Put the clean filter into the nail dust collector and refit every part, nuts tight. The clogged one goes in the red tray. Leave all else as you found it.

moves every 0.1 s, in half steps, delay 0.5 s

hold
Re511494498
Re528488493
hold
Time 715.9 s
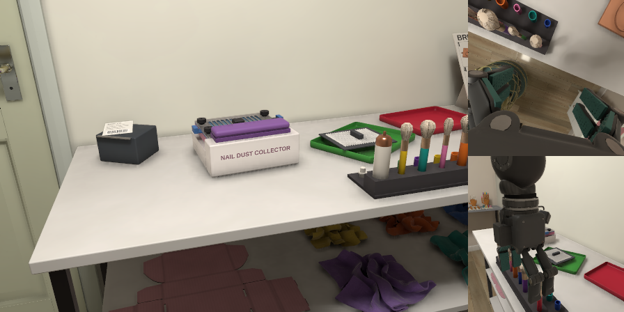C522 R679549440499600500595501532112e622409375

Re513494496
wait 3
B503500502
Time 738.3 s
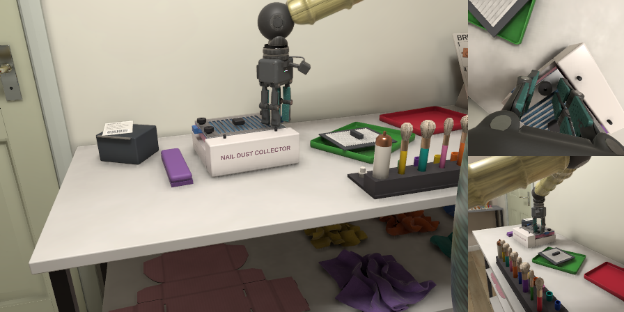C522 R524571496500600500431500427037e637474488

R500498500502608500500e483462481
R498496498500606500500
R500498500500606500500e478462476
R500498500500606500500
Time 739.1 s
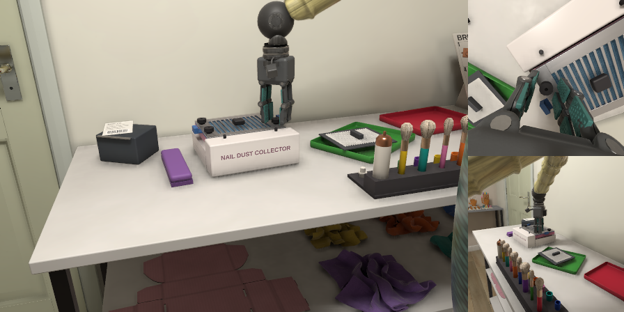C522 R524571496500600500433500574037e630459480

R500498500500606500500e460456460
R498496500500606500500e459458458
R500498500500608500500
R500498500500608498500e450460450
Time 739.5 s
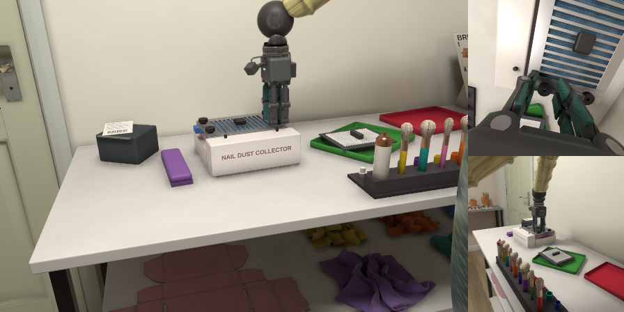C522 R524571496500600500498500600037e623450473

R500498500500606498500
R500498500502606500500e447468446
R500498500502606500500
R500498498500606500500
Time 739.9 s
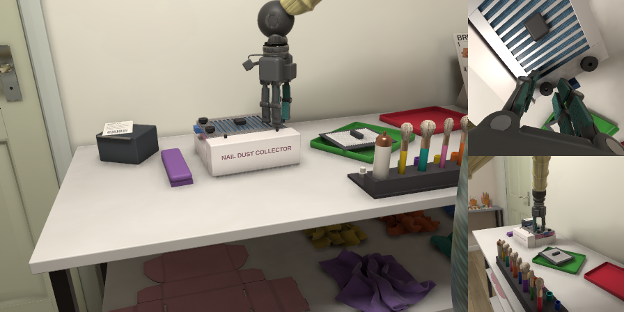C522 R524571496500600499572501570037e614440464

R498498500500606500500e441478445
R498498500500606500500
R500498500500606500500
R500500500500606500500e439494444
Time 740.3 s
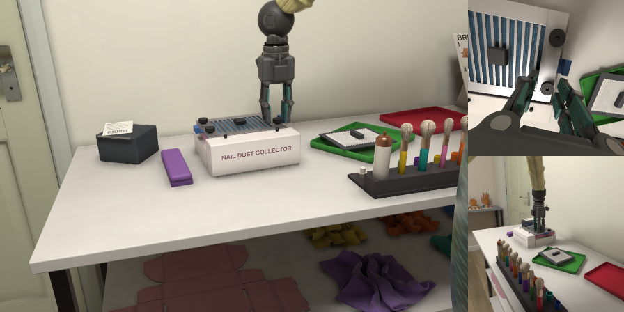C522 R524570496500600500600500496037e602433452

R498500500500606500500
R500500500500604500500e441500445
R500500498500592500500
R500500498500574500500
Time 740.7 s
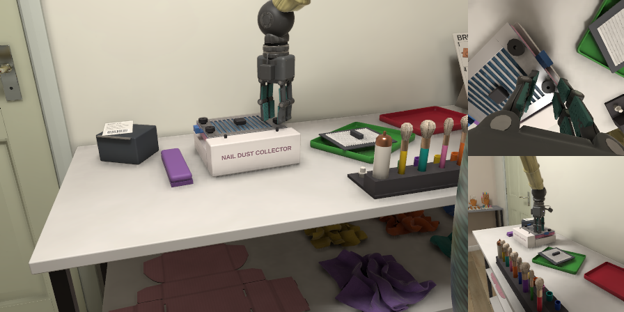C522 R524570496500600500565500424037e588429439

R500502500500542498500
R500502500500514498500
R500500500
hold
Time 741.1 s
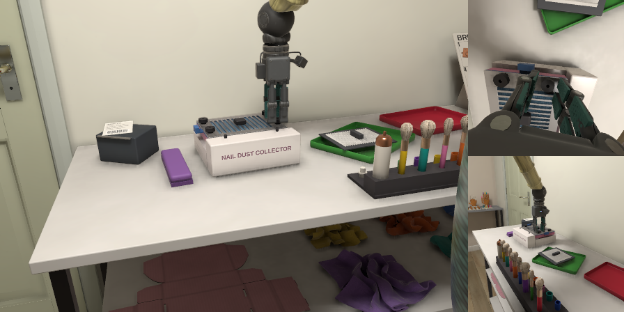C522 R524570496499600500493500400037e576429428

hold
hold
R504502499500500500493
R509504497500500500481
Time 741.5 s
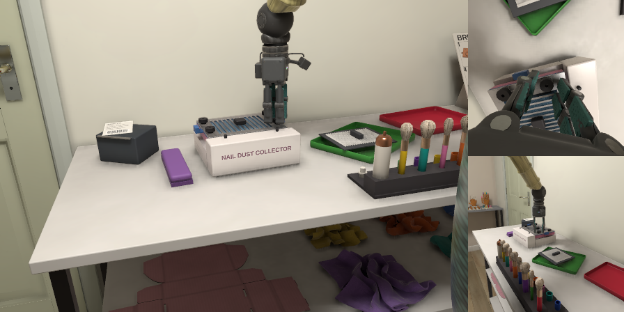C522 R524571496500600500474500403037e572430424

hold
hold
hold
R500500500500494500500
R500500500500468500500e524496523
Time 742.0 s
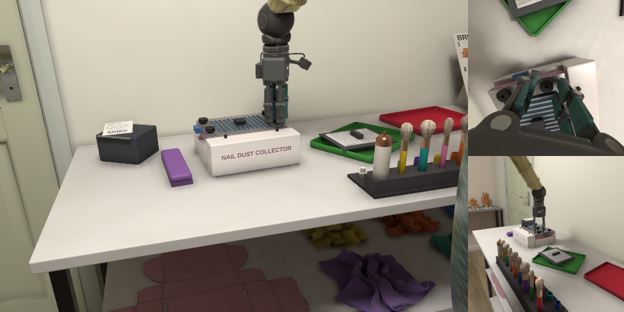C522 R525571496500600500474500403023e572430424

R500500500500438500500
R500500500500414500500
R500500500500400500500
R500500500500394500500e568502563
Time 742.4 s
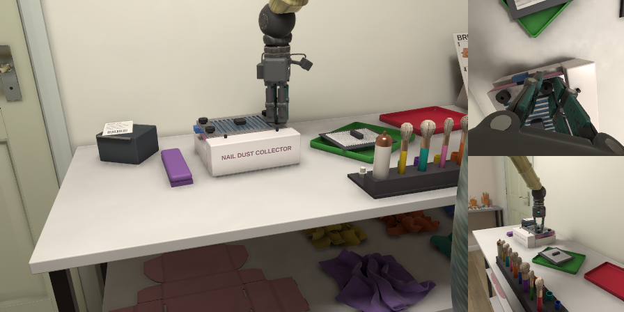C522 R525571496500600500476500403021e572429424

R500500500498394502500
R500500500498394502500
R498500500498394500500
R498500500498394500500e562522562
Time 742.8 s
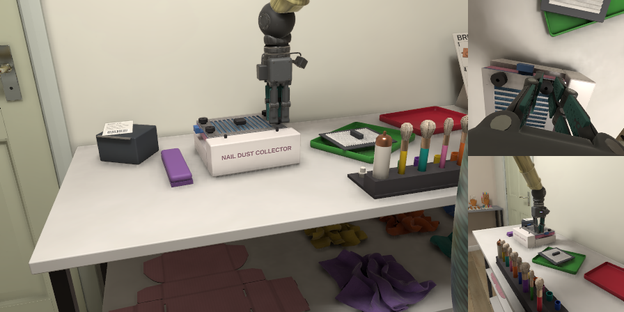C522 R525571496501600500536500407021e582428433

R498500500498394500500
R498500500498394500500e562530560
R498500500498394502500
R498500500498394502500
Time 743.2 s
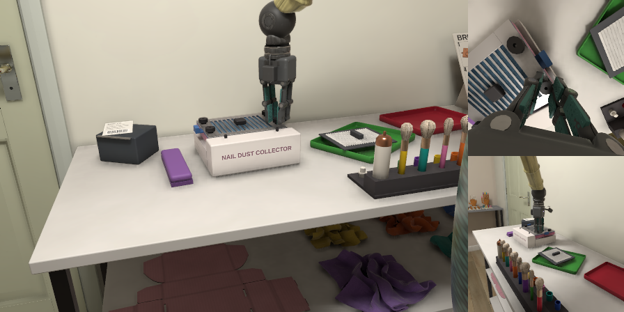C522 R525571496500600500593500462021e596430446

R496500497500394500500e554540552
R496500497500392502500
R496500497498392502500
R498500500498394500500
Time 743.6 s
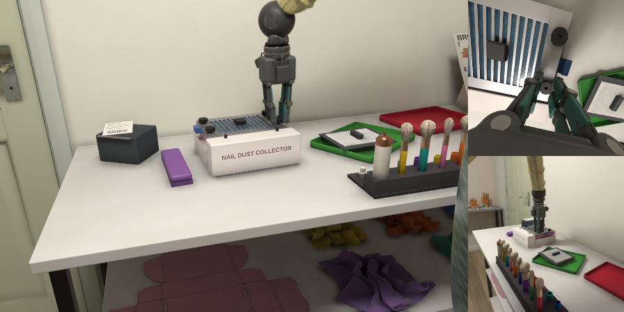C522 R525571496500600500586500551021e609437459

R496500499498394500500e539548542
R496500497498394502500
R498500498498394502500e536546537
R498500498498394500500
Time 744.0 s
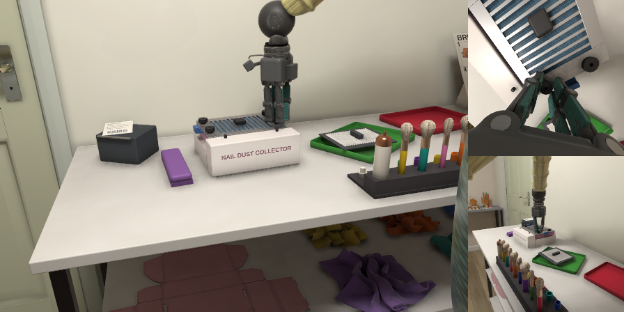C522 R524570496500600501521499598021e620445470

R496500497498392500500e527546529
R496500497498392502500
R496500497498394502500e524542525
R496500497498394500500
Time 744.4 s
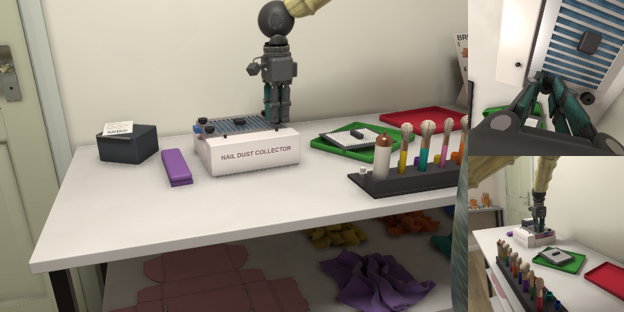C522 R524570496500600501452500588021e628455478

R496500497498394500500e519540522
R496498497498396502500
R498498498498398502500e515534517
R496498497500408500500
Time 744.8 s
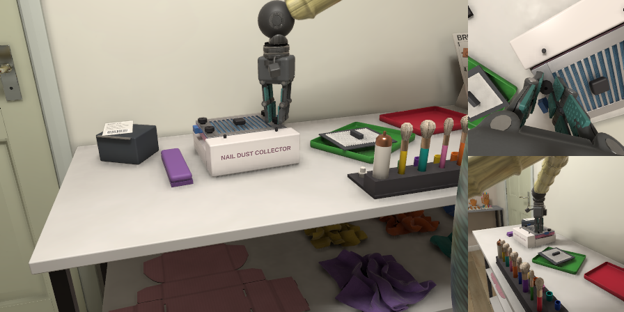C522 R524570496500600500403500525021e633464483

R496498497500422502500e508528512
R496498497500452502500
hold
hold
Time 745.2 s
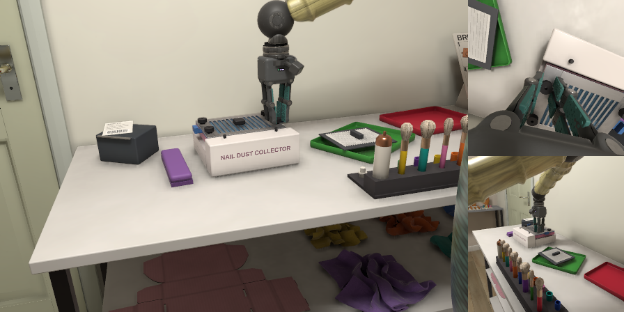C522 R524570496500600500414500449021e636472487

R498498498500500500511
hold
hold
hold
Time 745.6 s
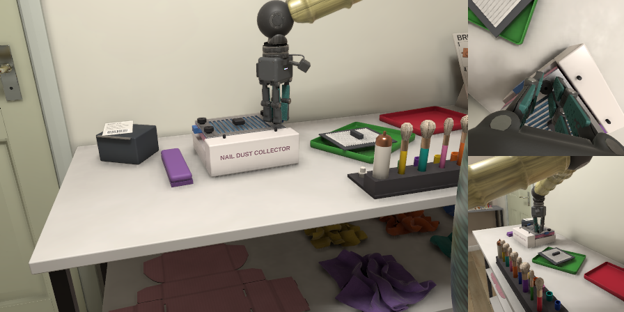C522 R524570496500600500439500421021e638476489

R500500500498504500500
R500500500500528500500
R500500498500560500500
R500498498500582500500e494476489
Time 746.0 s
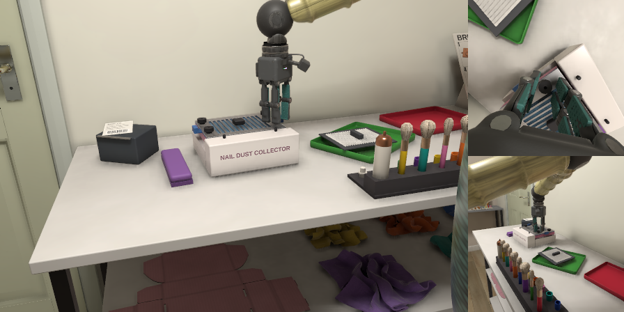C522 R524570496500600501439501420032e637475489

R500498500500596500500
R500498500500602500500e488468486
R500498498500606498500
R502500498500606498500e483464481
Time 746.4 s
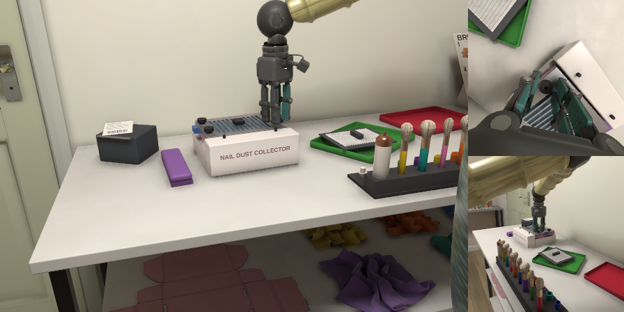C522 R524570496500600500423500436032e637473488

R500500500502606500500
R500500500502608500500e481462478
R500498500500608500500
R500500500500606500500
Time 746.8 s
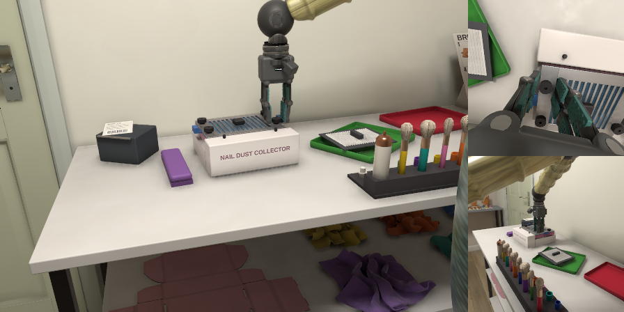C522 R524570496500600500400500508032e634466485

R500498500500606500500e473458469
R500498498500606500500
R502498500500606500500e466458465
R500498500500608498500
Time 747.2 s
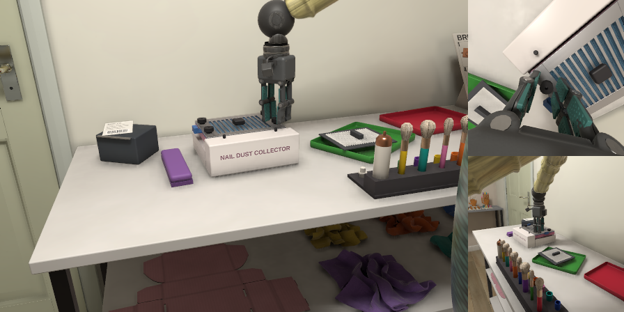C522 R524570496500600500446500584032e630458480

R500500500500608500500e458460460
R500500500500606500500
R502498498500606500500e454462453
R500498498500606498500
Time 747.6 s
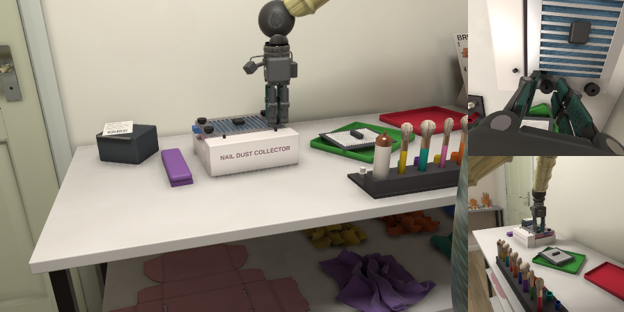C522 R524570496500600500514500599032e623448472

R498498500500606500500
R500500500500606500500e446470448
R502500500500606500500
R500500500500606500500e443476445
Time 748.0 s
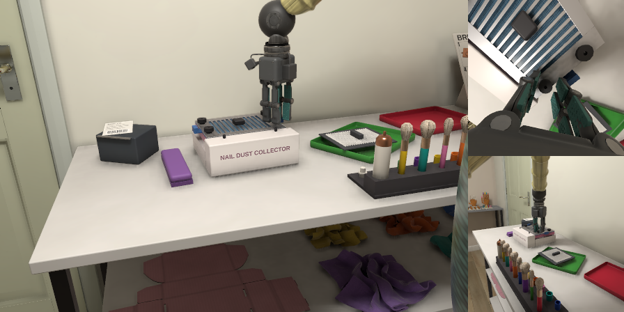C522 R524570496500600500587500549032e613439463

R498498498500606498500
R500500498500606498500e439484442
R500500500502606500500
R502500500502606500500
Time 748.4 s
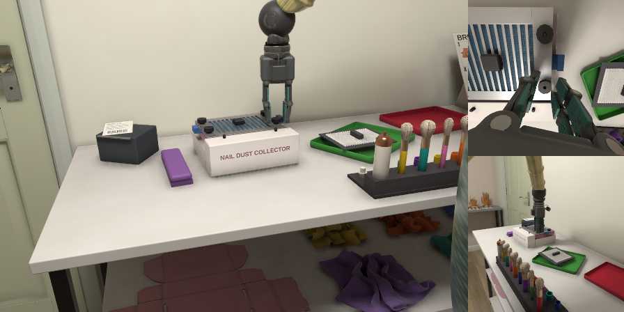C522 R525570496499600500595500470032e601432451

R500500500500606500500e441498445
R500500500500594500500
R502502500500580500500
R500502498500550500500
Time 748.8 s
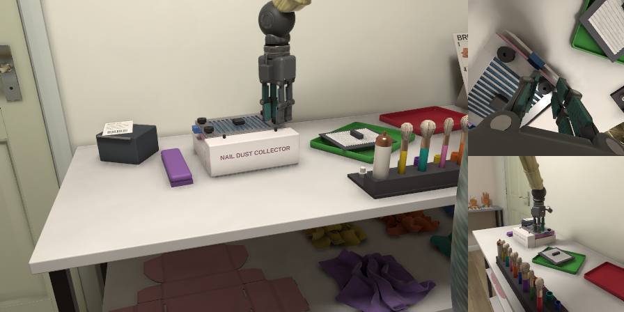C522 R525571496500600500552500414032e587429438

R498500498500518500500
hold
R502500500500498500486
hold
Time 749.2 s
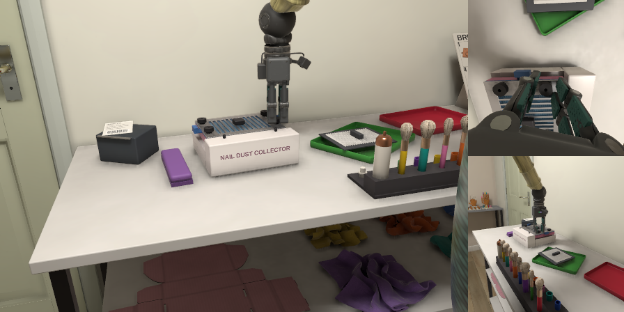C522 R525571496500600500478500403032e575429427

hold
hold
R500500500500498500500
R500500500500474500500
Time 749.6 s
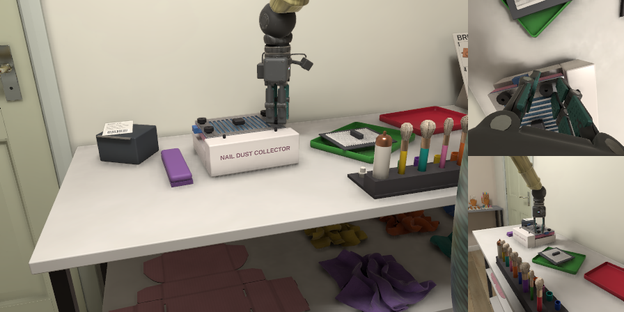C522 R525571496500600500474500403032e574429426

R498500500500444500500e535496531
R498500500500418500500
R498500498500400500500e559498555
R498500498500394500500
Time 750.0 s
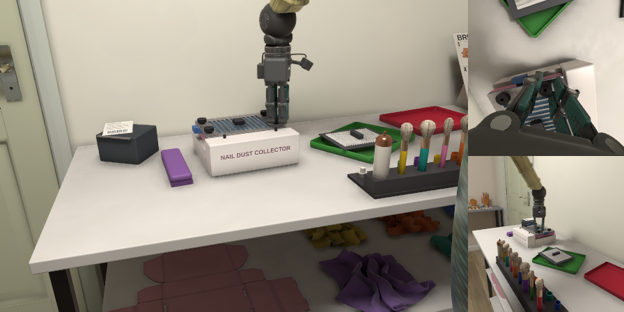C522 R525571496500600500478500403023e574429426

R498500498500392500500
R498500498500392500500e568512563
R499500496498392502500
R500500498498392502500
